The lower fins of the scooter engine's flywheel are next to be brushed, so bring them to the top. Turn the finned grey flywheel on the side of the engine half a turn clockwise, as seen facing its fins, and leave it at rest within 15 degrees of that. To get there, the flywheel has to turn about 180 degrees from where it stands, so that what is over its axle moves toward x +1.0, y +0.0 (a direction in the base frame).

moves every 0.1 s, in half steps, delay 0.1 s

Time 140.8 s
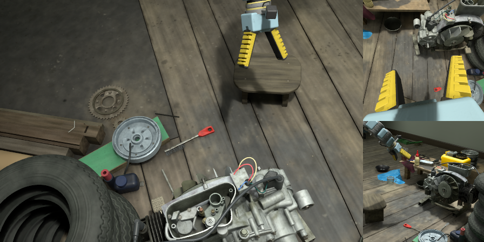C557 R530692415505575434413471460092e571620485

hold
R497500501
R490500502499506497500
R475498502494514493500e486504512
R460494507491522490500e479508524
R442490514488532488500e474510530
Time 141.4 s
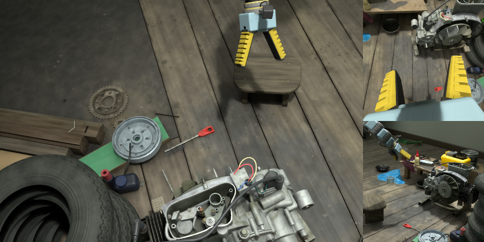C557 R526692415503573432410473467092e568621488

R429488520485538485500e470508535
R416486529484544482500e465506537
R408484537484546482500e466504540
R410484542486544483500e466504538
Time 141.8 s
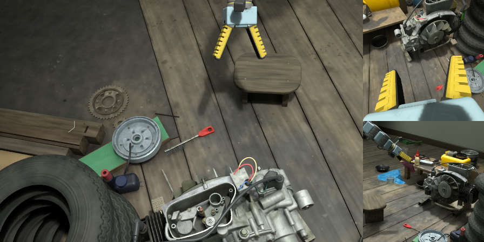C557 R511689419492566425402481494092e562622494

R414484544486542483500e471502533
R424484539488536488500e476500527
R444488530491526492500e482498521
R470494520495516496500e493500512
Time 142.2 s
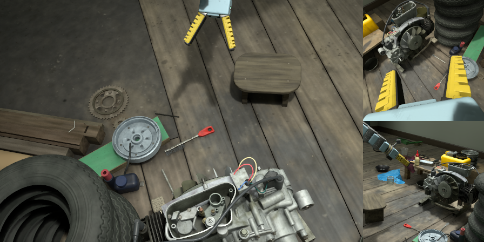C557 R491685429475559423404496528092e553622502

hold
R503500499
R501500498
hold
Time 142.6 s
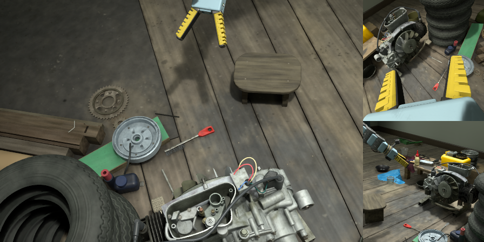C557 R488685431473559424405498532092e553622503

hold
B500504498
B500512494
B500521489
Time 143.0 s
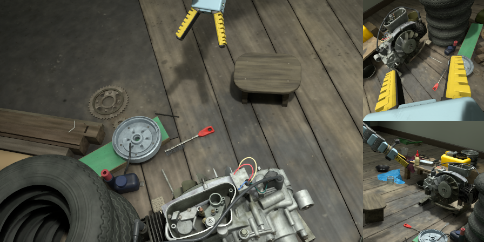C557 R488685431472559424406498533092e554622501

B500530484
B500537481
B499544477
B498550474
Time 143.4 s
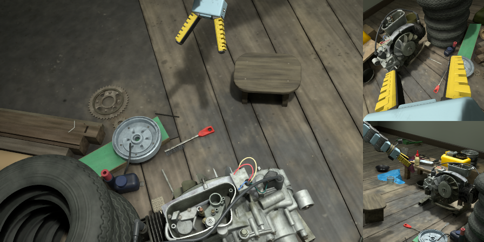C557 R488685424468559425407498538092e557622490

B497556471
B495561469
B494564467
B492566466
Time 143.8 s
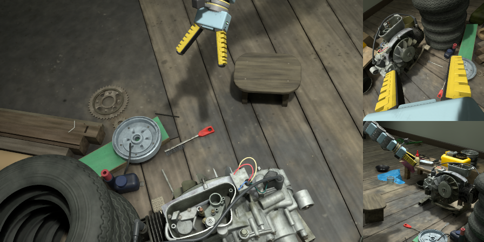C557 R488685412462559429411498546092e564622471

B489566466
B488566465
B487565466
B485563467
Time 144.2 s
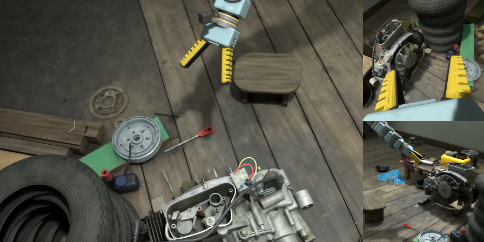C557 R491685400454559433417498555092e572622450

B484559469
B484554471
B485548474
B486542477
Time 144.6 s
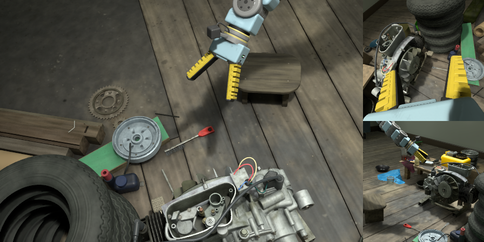C557 R494685390449559437422498562092e579622436

B487535480
B489528484
B492520488
B495512493
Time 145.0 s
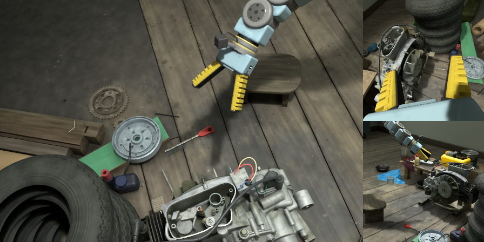C557 R497685383444559441426498567092e585622422

hold
hold
hold
hold
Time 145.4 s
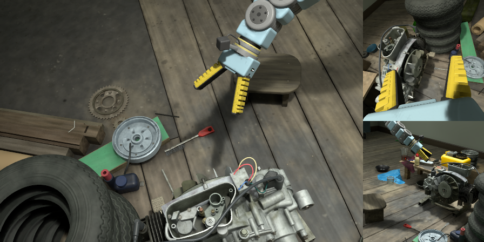C557 R497685383444559442427498568092e585622422

hold
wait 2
R500502500
R500510500e500510500
R500522500e500522500
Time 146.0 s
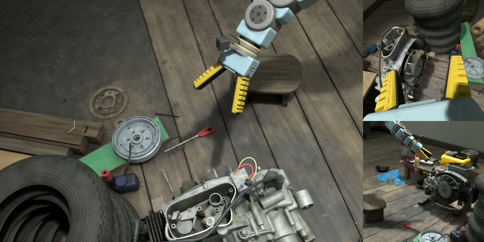C557 R497685382444558441427498568092e585623422

R502532501e502534501
R500540500e500540500
R500550500e496542498
R500552500e496542498
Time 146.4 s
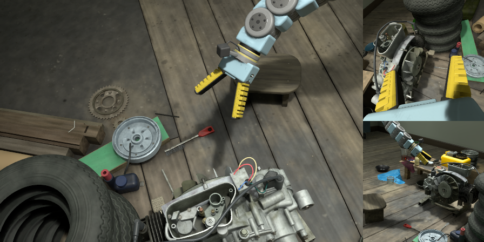C557 R497692383444559441427498568092e585629422

R500544500e500542500
R500542500e500542500
R500544500e500542500
R500542500e500542500
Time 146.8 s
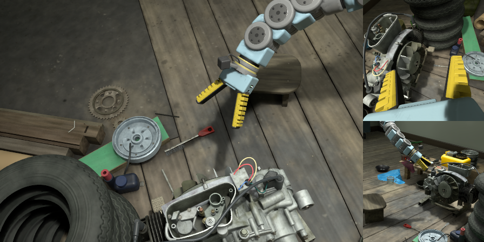C557 R497704382444558441427498568092e584641421

R502538501e502540501
R500538500e502538501
R500538500e500540500
R500538500e501540498
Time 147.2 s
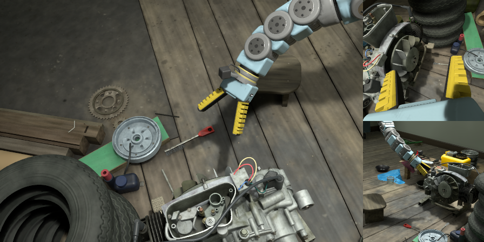C557 R497713382444559441427498568092e584650421

R500540500e500540500
R500542500e500540500
R500540500e502540501
R500540500e502540501
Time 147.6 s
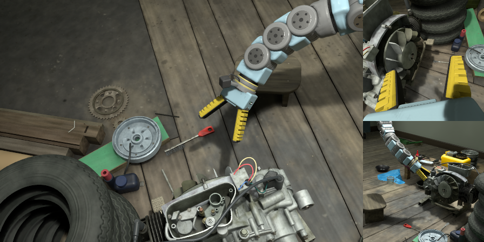C557 R497722382444559441427498568092e584659421

R500540500e500540500
R500540500e501540498
R500534500e504540500
R500526500e508538501
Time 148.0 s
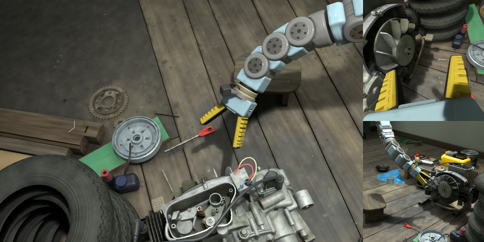C557 R497731382444559441427498568092e585668421

R502516501e504524502
hold
R498500499
hold
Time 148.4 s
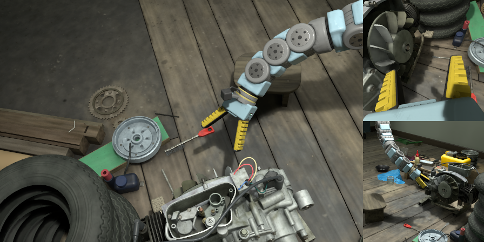C557 R497733383444559442427498568092e585671422

hold
R506524487498498499500
R509548473496496500500
R512554468494494498500
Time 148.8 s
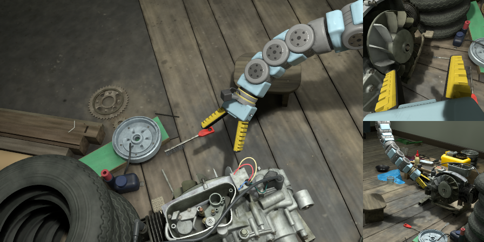C557 R497735381444558441426498567092e584671421

R508534471
R505514467
R507504464
R504502465500500500500
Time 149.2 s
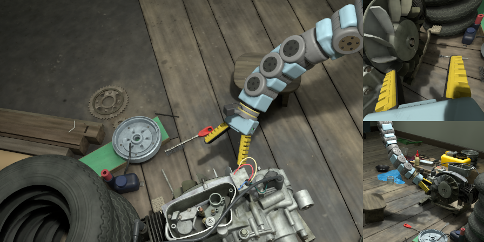C557 R499743374446557438424500566092e580672418

R498498473
R494492482498498499500
R488478486
R479460489496496498500
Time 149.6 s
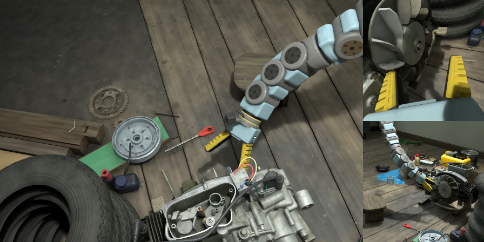C557 R499742367447556437424501565092e579671414

R470446485
R458440482496498498500
R448442480496498500500
R441450481
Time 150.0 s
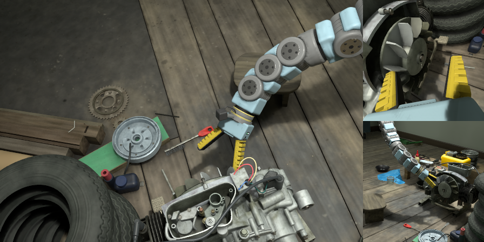C557 R492730364449556435422503563092e574667413

R432460482500504500500
R424468479504506502500
R423478478506506501500
R428488480508508501500
